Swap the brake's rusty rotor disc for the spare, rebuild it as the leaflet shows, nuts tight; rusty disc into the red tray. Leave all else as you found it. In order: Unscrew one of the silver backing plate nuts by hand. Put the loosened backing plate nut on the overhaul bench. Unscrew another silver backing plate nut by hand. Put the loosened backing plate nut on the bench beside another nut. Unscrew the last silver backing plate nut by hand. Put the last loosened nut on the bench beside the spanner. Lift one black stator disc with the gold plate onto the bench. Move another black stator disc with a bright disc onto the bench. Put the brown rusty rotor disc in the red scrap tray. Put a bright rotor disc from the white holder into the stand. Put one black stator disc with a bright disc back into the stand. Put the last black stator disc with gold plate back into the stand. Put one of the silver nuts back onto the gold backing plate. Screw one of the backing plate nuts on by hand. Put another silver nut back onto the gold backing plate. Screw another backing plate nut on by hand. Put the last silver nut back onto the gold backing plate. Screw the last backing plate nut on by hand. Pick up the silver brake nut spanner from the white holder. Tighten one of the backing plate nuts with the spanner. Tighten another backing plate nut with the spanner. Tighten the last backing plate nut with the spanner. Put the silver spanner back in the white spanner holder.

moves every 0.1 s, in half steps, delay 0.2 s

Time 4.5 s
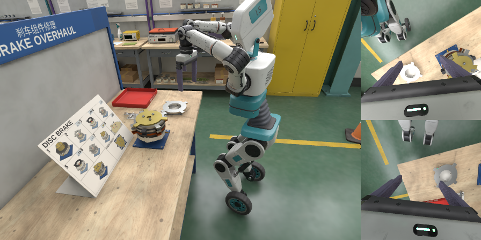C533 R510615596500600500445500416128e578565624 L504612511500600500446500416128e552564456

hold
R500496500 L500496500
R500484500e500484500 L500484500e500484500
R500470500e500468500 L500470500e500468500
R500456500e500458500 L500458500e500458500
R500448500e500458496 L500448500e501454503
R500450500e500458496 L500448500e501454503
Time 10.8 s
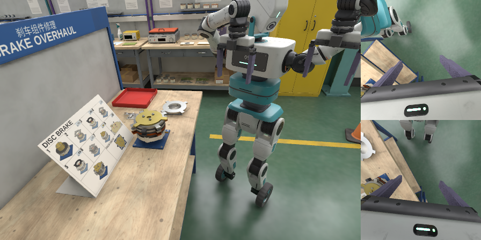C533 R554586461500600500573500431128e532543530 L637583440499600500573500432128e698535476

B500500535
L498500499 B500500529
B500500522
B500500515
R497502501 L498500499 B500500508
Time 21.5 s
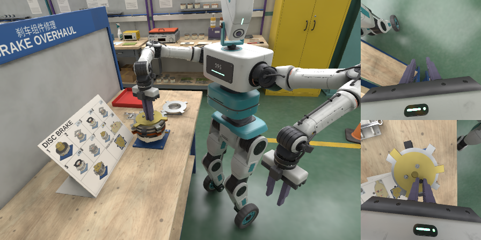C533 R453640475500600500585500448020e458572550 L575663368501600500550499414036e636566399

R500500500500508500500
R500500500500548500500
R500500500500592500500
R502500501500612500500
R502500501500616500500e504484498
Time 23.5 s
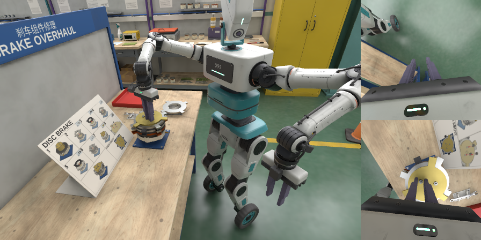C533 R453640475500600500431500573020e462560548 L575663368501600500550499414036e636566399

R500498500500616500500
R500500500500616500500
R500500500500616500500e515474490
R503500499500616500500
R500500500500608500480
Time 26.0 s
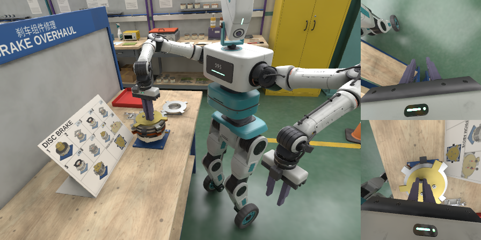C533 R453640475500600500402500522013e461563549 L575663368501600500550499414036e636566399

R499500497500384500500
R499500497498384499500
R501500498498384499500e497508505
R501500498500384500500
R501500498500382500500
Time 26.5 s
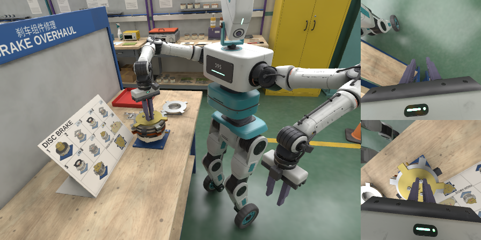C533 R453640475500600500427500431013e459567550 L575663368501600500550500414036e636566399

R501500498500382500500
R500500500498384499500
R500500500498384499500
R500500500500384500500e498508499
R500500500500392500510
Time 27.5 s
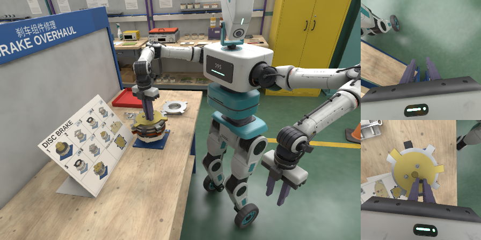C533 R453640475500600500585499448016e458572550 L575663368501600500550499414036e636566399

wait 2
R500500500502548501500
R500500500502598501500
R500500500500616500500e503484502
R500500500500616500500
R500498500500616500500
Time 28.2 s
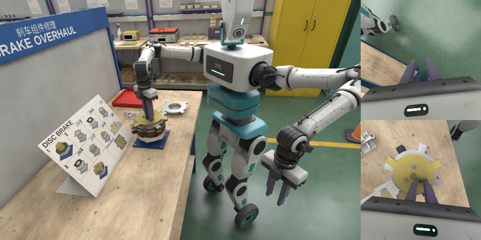C533 R453640475500600500562500421021e458571550 L575663368501600500550499414036e636566399

R500500500500616500500
R502500501500616500500
R500500500500616500500e504482500
R500500500500616500500
R500500500500616500500
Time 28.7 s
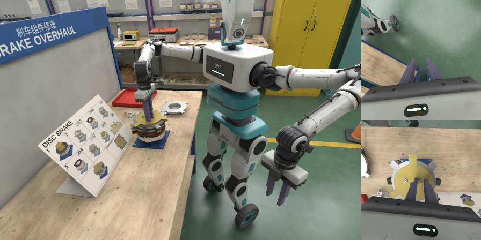C533 R453640475500600500459500409021e459568550 L575663368501600500550500414036e636566399

R500500500500616500500
R500500500500616500500e507482500
R500500500500616500500
R500498500499616502500
R500500500500616500500
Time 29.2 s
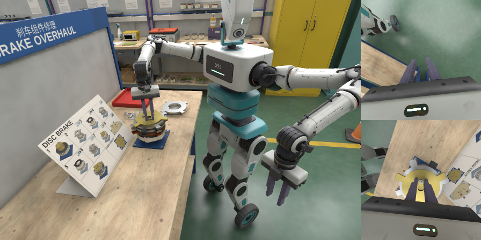C533 R453640475500600500400500494021e460564549 L575663368501600500550499414036e636566399

R500500500500616500500
R500500500500618500500e510476494
R500500500500616500500
R500500500500616500500
R500500500500616500500
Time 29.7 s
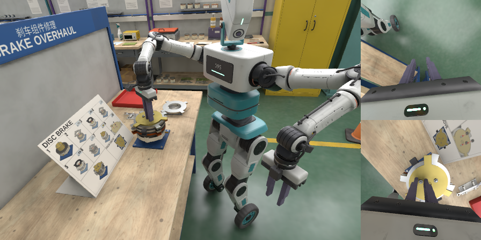C533 R453640475500600500449500586021e462559548 L575663368501600500550499414036e636566399

R500500500500616500500
R500500500500616500500
R500500500500616500500e516474488
R500500500501608498480
R500498500500568500500
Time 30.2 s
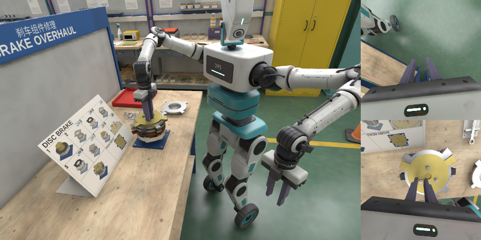C533 R453640475500600500552500585021e465554547 L575663368501600500550499414036e636566399

R500500500500524500500
R500500500
R500500500500492500500
R500500500500452500500
R500500500500408500500
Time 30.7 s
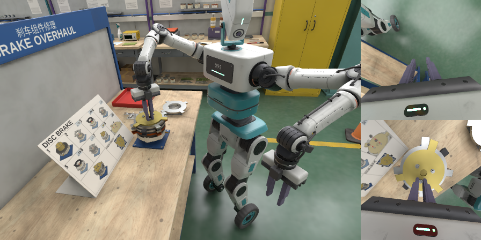C533 R453640475500600500588500548013e467550546 L575663368501600500550500414036e636566399

R500500500500388500500
R500500500500384500500
R500500500500384500500
R500500500500384500500e491516504
R500500500500384500500
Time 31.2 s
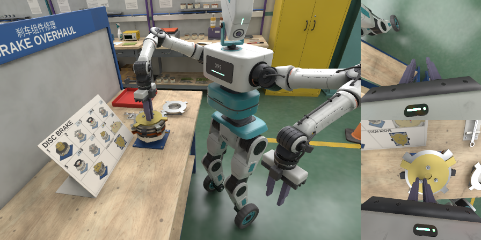C533 R453640475500600500528500596013e464555547 L575663368501600500550500414036e636566399

R500500500500384500500
R498500499500384500500
R498500499500384500500
R498500499498384499500
R500500500498384499500e495512504
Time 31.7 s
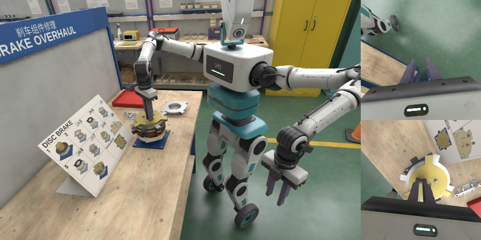C533 R453640475500600501428499569013e462560549 L575663368501600500550499414036e636566399

R500500500500384500500
R500500500500384500500
R500500500500382500500
R500500500500382500500
R500500500500384500500e497510498
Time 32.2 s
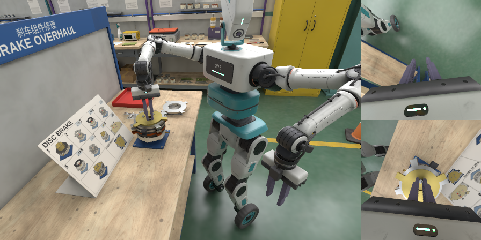C533 R453640475500600500405500468013e460565550 L575663368501600500550500414036e636566399

R500500500500384500500
R500500500500384500500
R500500500500384500500
R500500500500384500500
R500500500500384500500e498508499
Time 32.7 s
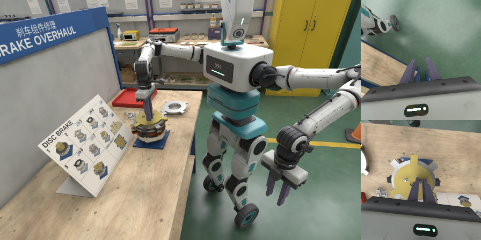C533 R453640475500600500496500400013e459569550 L575663368501600500550499414036e636566399

R500500500500384500500
R500500500500392500510
R500500500500432500508
R500500500500476500500
R500500500500496500500
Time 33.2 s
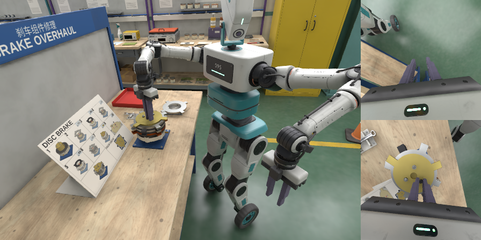C533 R453640475500600499579500439013e458572551 L575663368501600500550500414036e636566399

hold
hold
R500500500500508500500
R500500500500548500500
R500500500500592500500e503486499
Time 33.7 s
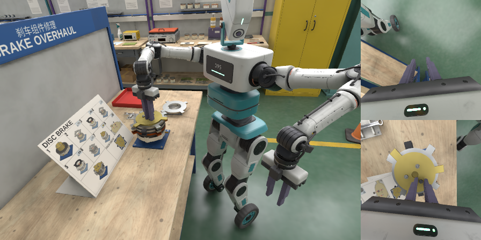C533 R453640475500600499585500448021e458572551 L575663368501600500550499414036e636566399

R500500500500612500500
R500500500500616500500
R500500500500616500500
R500500500501616498500
R500500500501618498500e505484496
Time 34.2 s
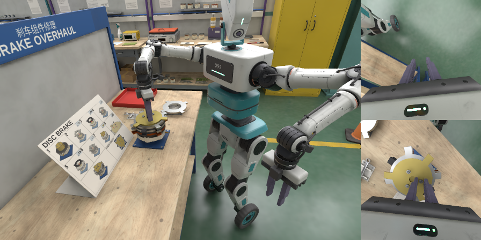C533 R453640475500600500523500403021e458570550 L575663368501600500550499414036e636566399

R500500500500618500500
R500500500499616502500
R500500500500616500500
R500500500500616500500e506482497
R500500500500616500500
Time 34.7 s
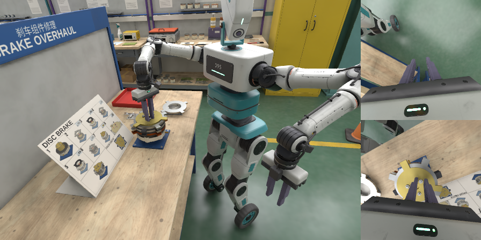C533 R453640475500600500424500435021e459566550 L575663368501600500550499414036e636566399

R501500498500616500500
R500498500500616500500
R500500500500616500500
R500500500500616500500e508478498
R500500500500616500500
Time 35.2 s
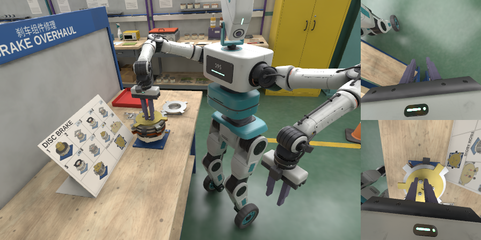C533 R453640475500600500407500537021e461562549 L575663368501600500550500414036e636566399

R500500500500616500500
R500500500500616500500
R500500500500616500500
R500500500502616501500e514476492
R502500501502616501500
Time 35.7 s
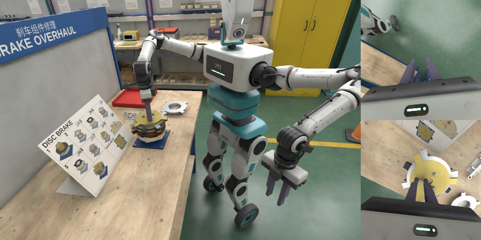C533 R453640475500600500490500599021e463557548 L575663368501600500550499414036e636566399

R500498500500616500500
R500500500500608500480
R500500500500568500500
R500500500500524500500
R500500500500504500500
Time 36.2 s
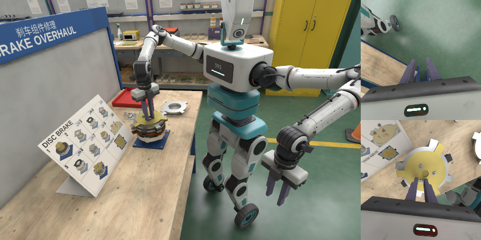C533 R453640475500600500582500557021e466551546 L575663368501600500550500414036e636566399

hold
hold
R500500500500450500500
R500500500500402500500
R500500500500386500500e489518507
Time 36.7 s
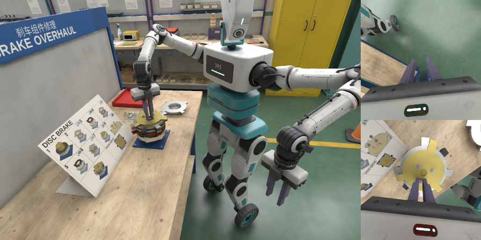C533 R453640475500600500586500551013e466552546 L575663368501600500550500414036e636566399

R500500500500384500500
R500500500500384500500
R500500500498384499500
R500500500498384499500
R500500500500384500500e494514503
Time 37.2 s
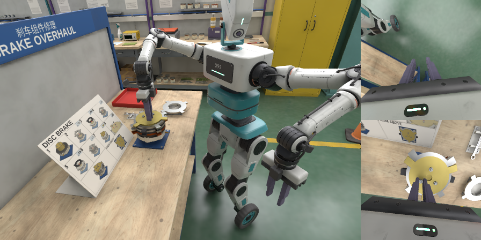C533 R453640475500600501507499600013e464556548 L575663368501600500550499414036e636566399

R500500500500384500500
R500500500500384500500
R500500500500384500500
R500500500500384500500
R500500500500384500500
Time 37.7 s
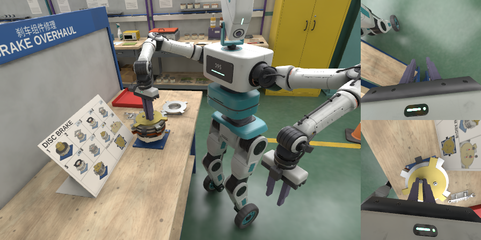C533 R453640475500600500415500552012e461561549 L575663368501600500550500414036e636566399

R500500500500384500500e496510502
R500500500500384500500
R500500500500384500500
R500500500500384500500
R500500500500382500500
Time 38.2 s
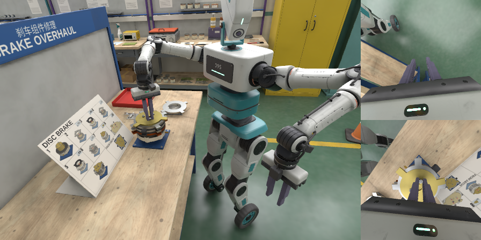C533 R453639475500600500414500449012e460565550 L575663368501600500550500414036e636566399

R500500500500382500500e497510501
R500500500500384500500
R500500500500384500500
R500500500500384500500
R500500500500384500500
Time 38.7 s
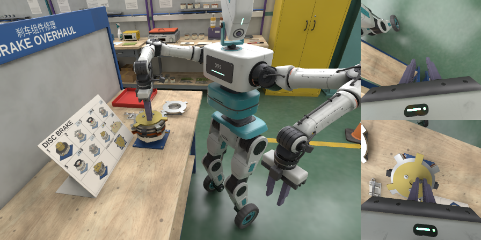C533 R453639475500600500517500402012e458570550 L575663368501600500550500414036e636566399

R500500500500392500510e499504497
R500500500500432500508
R500500500500476500500
R500500500500496500500
R500500500500508500500
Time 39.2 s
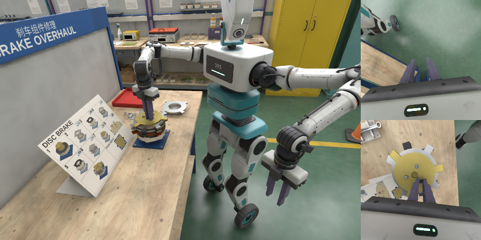C533 R453639475500600500584500446012e458572550 L575663368501600500550500414036e636566399

R500500500500548500500
R500500500500592500500
R500500500500614500500
R501500498500616500500
R501500498500616500500e504486498
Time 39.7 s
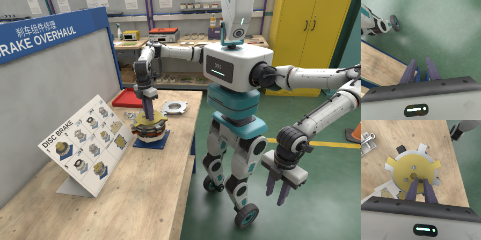C533 R453639475500600500562500422020e458571550 L575663368501600500550500414036e636566399

R500500500500616500500
R499500502500616500500
R500500500500616500500e504484500
R500500500500616500500
R500500500500616500500
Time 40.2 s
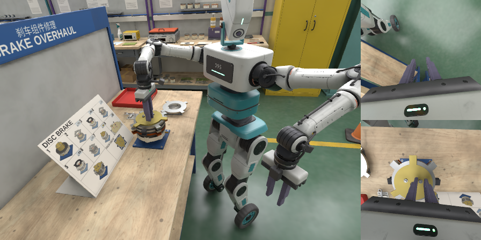C533 R453639475500600500460500409020e459568550 L575663368501600500550500414036e636566399

R500500500500616500500
R500500500500618500500e507480500
R500500500500618500500
R500498500500616500500
R500500500500616500500
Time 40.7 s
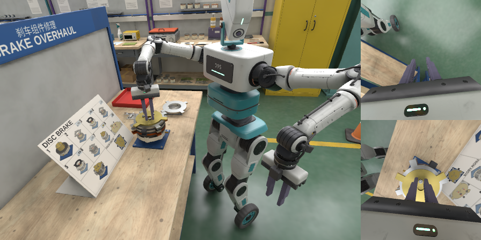C533 R453640475500600500400500494020e460564549 L575663368501600500550499414036e636566399

R500500500500616500500
R500500500500616500500e509478496
R500500500500616500500
R500500500502616501500
R500500500502616501500
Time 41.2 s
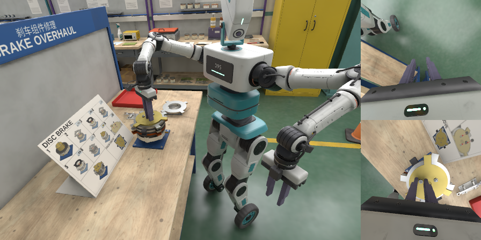C533 R453640475500600500449500586020e462559549 L575663368501600500550499414036e636566399

R500500500500616500500
R500500500500616500500
R500500500500616500500e515472490
R501500498500608500480
R500498500500568500500
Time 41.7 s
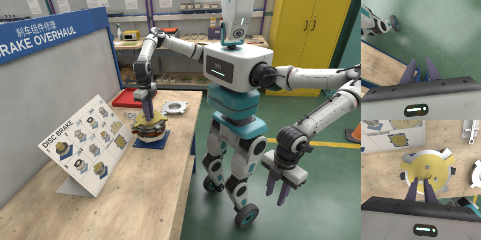C533 R453640475500600500552500585020e465554547 L575663368501600500550499414036e636566399

hold
R500500500500504500500
hold
hold
R500500500500490500500
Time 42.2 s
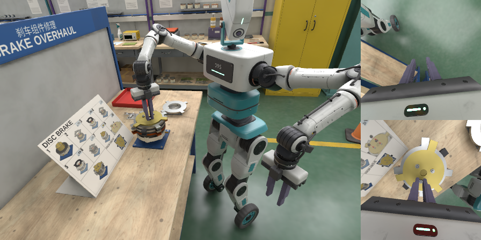C533 R453639475500600500588500547013e467550546 L575663368501600500550499414036e636566399

R500500500500452500500
R500500500500410500500
R500500500500390500500
R500500500500386500500
R500500500500386500500
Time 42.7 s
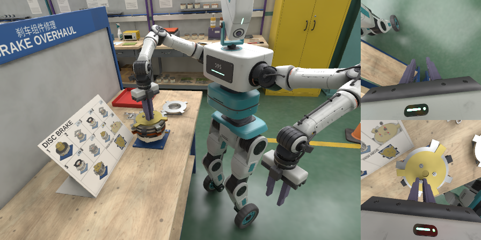C533 R453639475500600500566500575013e465553547 L575663368501600500550500414036e636566399

R500500500500386500500
R500500500500384500500
R500500500500384500500e494514506
R500500500500386500500
R500500500500386500500
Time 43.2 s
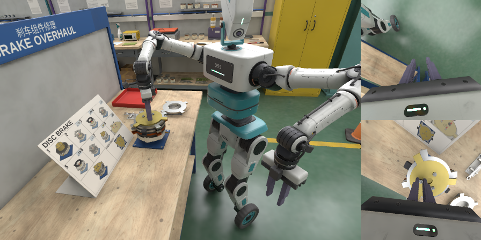C533 R453639475500600501466499594012e462559548 L575663368501600500550500414036e636566399

R500500500500386500500
R500500500500386500500
R500500500500386500500e495514501
R500500500501386498500
R500500500501384498500
